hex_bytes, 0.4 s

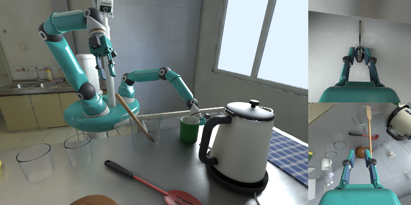R -168 99 546, 28 84 -47, 93 -36 -8, 28. L 292 505 716, 23 72 -65, -94 0 -33, 27. Camera 525, 0 36 93, 100 -1 0

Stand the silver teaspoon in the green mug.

800800800800800800B6076E7D1557800800800FCA
